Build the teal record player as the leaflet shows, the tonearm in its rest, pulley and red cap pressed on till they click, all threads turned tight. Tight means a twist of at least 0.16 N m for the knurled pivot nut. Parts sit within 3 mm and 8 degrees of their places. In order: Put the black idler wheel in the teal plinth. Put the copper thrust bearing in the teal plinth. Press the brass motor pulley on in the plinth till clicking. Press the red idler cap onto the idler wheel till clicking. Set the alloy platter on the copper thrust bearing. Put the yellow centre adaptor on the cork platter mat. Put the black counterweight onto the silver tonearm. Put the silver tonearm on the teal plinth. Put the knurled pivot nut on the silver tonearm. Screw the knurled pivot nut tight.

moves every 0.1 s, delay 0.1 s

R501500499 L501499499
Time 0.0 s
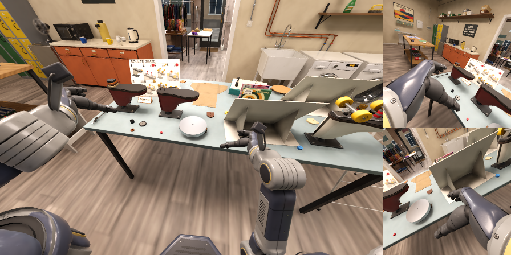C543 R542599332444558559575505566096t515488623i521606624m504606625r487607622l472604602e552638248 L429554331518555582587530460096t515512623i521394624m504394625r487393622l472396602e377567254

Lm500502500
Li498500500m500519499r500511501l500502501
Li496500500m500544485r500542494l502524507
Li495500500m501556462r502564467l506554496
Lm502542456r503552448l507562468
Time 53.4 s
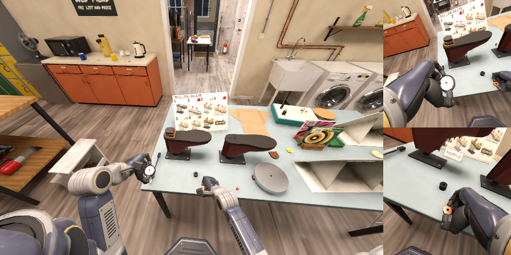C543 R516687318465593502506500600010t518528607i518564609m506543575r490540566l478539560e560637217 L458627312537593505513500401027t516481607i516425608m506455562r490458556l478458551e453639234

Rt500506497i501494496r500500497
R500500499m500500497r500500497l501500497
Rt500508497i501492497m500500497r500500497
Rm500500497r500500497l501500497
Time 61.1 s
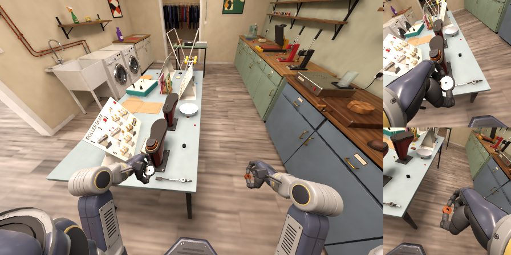C543 R556627306465593510528500596010t518529606i518564608m506545562r490543556l478542551e551639228 L458627312536593505513500401027t516481607i516424608m506455562r490457556l478458551e451639234

B500529500
B500534500
B500538500
B500541500
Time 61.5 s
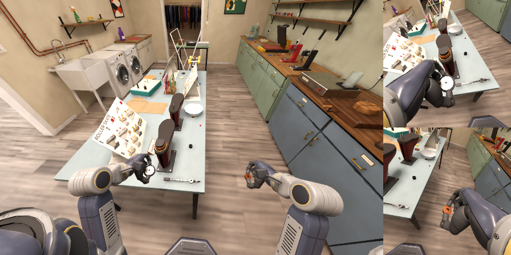C543 R556627306465593510528500596010t518529606i518564608m506545562r490543556l478542551e550639228 L458627312536593505514500401027t516481607i516424608m506455562r490457556l478458551e450639235

B500545500
B500550500
B500554500
B500557500
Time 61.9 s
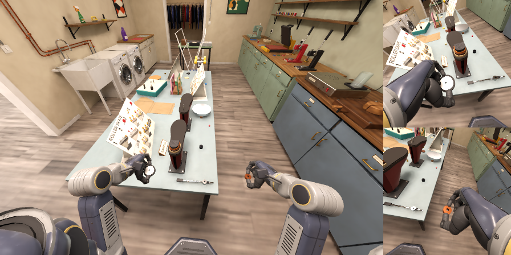C543 R556627306465593510528500596010t518529606i518564608m506545562r490543556l478542551e552639228 L458627312536593505513500401027t516481607i516424608m506455562r490457556l478458551e452639234

B500559501
B500562501
B500564500
B500567500
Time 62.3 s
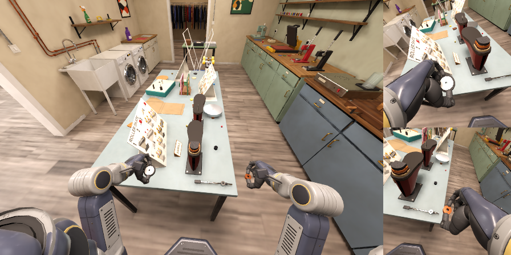C543 R557627306465593510528500596010t518529606i518564608m506545562r490543556l478542551e549639228 L458627312536593505513500401027t516481607i516424608m506455562r490457556l478458551e449639235

B500569500
B500570500
B500570500
B500571500
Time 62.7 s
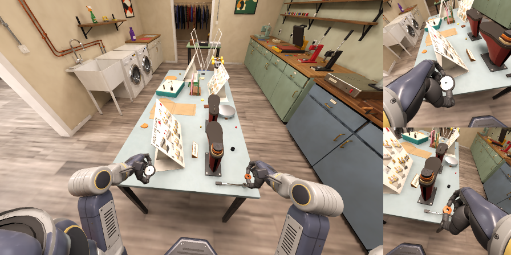C543 R557627306465593510528500596010t518529606i518564608m506545562r490543556l478542551e549639228 L458627312537593505513500401027t516481607i516424608m506455562r490457556l478458551e449639235

B500572500
B500572501
B500572501
B500571500
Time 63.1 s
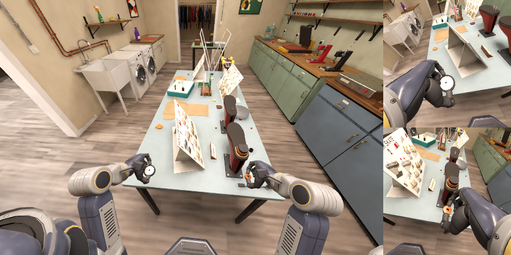C543 R557627306465593510528500596010t518529606i518564608m506545562r490543556l478542551e553639228 L458627312537593505513500401027t516481607i516424608m506455562r490457556l478458551e453639234

B500570500
B500568500
B500566500
B500564500
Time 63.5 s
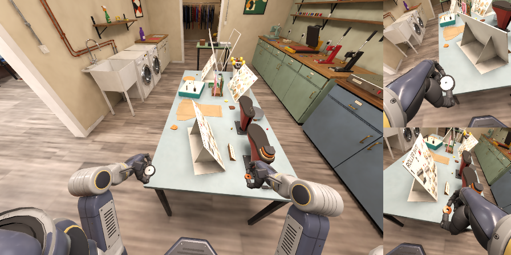C543 R557627306466593510528500596010t518529606i518564608m506545562r490543556l478542551e550639228 L458627312537593505513500401027t516481607i516424608m506455562r490457556l478458551e450639235

B500562501
B500560501
B500557500
B500553500
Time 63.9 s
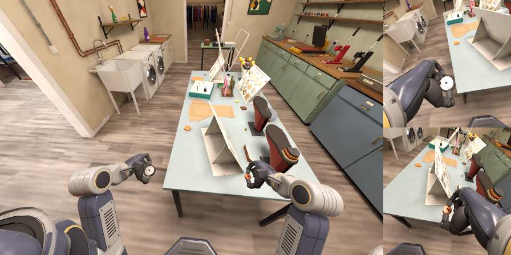C543 R557627306466593510528500596010t518529606i518564608m506545562r490543556l478542551e553639228 L458627312537593505513500401027t516481607i516424608m506455562r490457556l478458551e453639234

B500549500
B500546500
B500542500
B500537500
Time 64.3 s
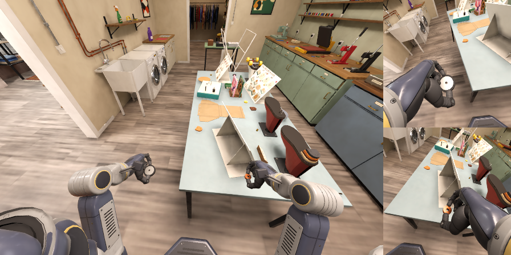C543 R557627306466593510528500596010t518529606i518564608m506545562r490543556l478542551e554639228 L458627312537593505513500401027t516481607i516424608m506455562r490457556l478458551e454639234

Lt501492497i501509498 B500533500
B500529500
B500524500
B500519500
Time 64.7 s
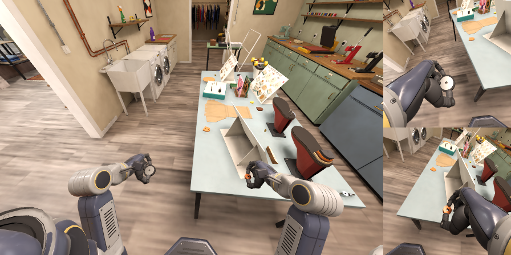C543 R557627306466593510528500596010t518529606i518564608m506545562r490543556l478542551e554639228 L458627312537593505513500401026t516481607i516424608m506455562r490457556l478458551e454639234

B500514500
B500509500
hold
B500502498
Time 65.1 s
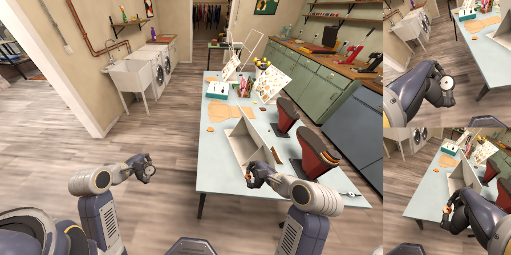C543 R557627306466593510528500596010t518529606i518564608m506545562r490543556l478542551e554639228 L458627312537593505513500401026t517481607i516424608m506455562r490457556l478458551e454639234

B500505492
B500510485
B500515478
B500520472
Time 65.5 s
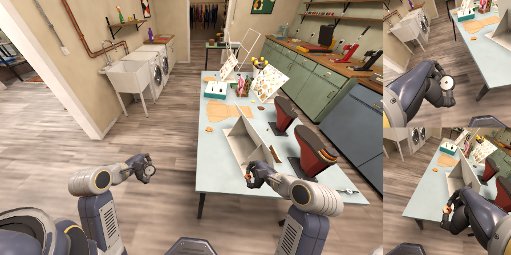C543 R556627306465593510528500596010t518529606i518564608m506545562r490543556l478542551e552639228 L457627312536593505513500401026t517481607i516424608m506455562r490457556l478458551e452639234

B501525465
B501529459
B501532453
B502536448
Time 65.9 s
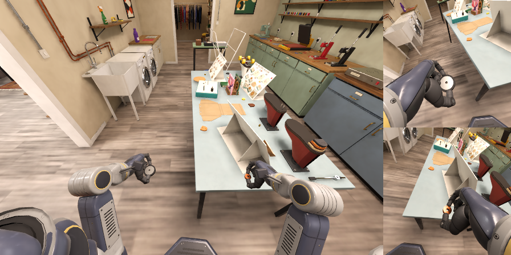C543 R557627306465593510528500596010t518529606i518564608m506545562r490543556l478542551e553639228 L458627312536593505514500401026t517481607i516424608m506455562r490457556l478458551e453639235

B502539443
B502543438
B503546433
B504549429
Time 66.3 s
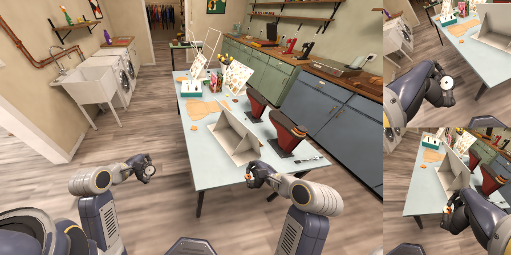C543 R556627306465593510528500596010t518529606i518564608m506545562r490543556l478542551e550639227 L458627312536593505513500401026t517481607i516424608m506455562r490457556l478458551e450639236

B503551426
B503553423
B504554421
B505555419
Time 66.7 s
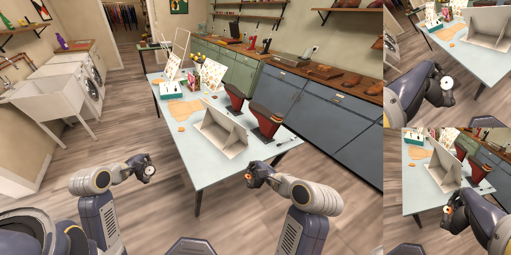C543 R557627306465593510528500596010t518529606i518564608m506545562r490543556l478542551e550639227 L458627312536593505513500401026t517481607i516424608m506455562r490457556l478458551e451639237

B505557417
B504558416
Lt499493498 B504558416
B504557417
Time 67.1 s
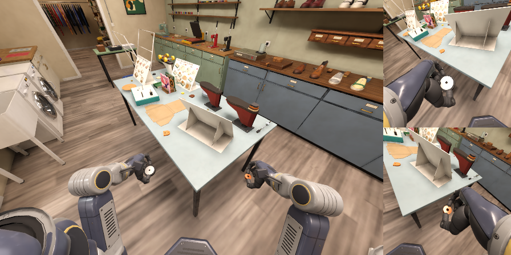C543 R557627306465593510528500596010t518529606i518564608m506545562r490543556l478542551e550639227 L458627312537593505513500401026t517481607i516424608m506455562r490457556l478458551e451639236

B505556418
B504555419
B504555421
B504553423
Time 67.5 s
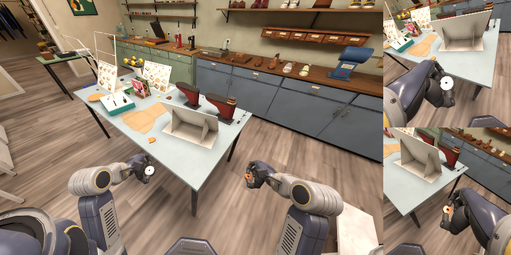C543 R557627306465593510528500596010t518529606i518564608m506545562r490543556l478542551e550639227 L458627312537593505513500401027t516481607i516424608m506455562r490457556l478458551e451639236

B504551426
B503548430
Rt500506498 B502545434
B502542438
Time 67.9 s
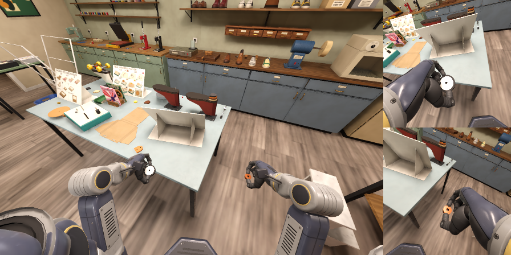C543 R557627306466593510528500596010t518529606i518564608m506545562r490543556l478542551e552639227 L458627312537593505513500401027t516481607i516424608m506455562r490457556l478458551e452639236

B502539443
B502536449
B502532454
B501528460
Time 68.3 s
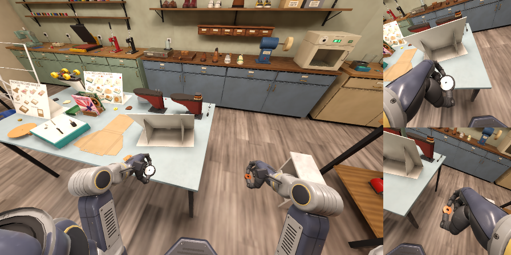C543 R557627306466593510528500596010t518529607i518563608m506545562r490543556l478542551e552639228 L458627312537593505513500401027t516481607i516424608m506455562r490457556l478458551e452639236

B501523466
B500519473
B500514479
B500510486
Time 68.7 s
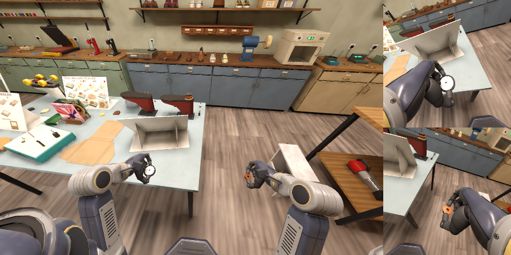C543 R557627306466593510528500596010t518529607i518563608m506545562r490543556l478542551e553639228 L458627312537593505513500401027t516481607i516424608m506455562r490457556l478458551e453639235

B500505492
B500502498
B500503500
B501508500
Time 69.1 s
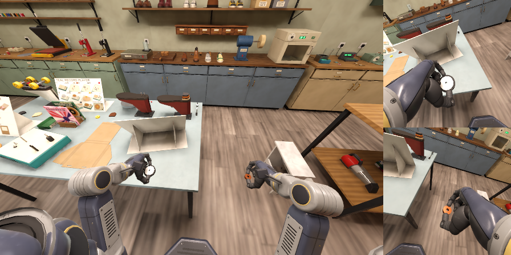C543 R557627306466593510528500596010t518529607i518563608m506545562r490543556l478542551e554639228 L458627312537593505513500401027t516481607i516424608m506455562r490457556l478458551e454639234

B501513500
B501517500
B501521500
B501525500
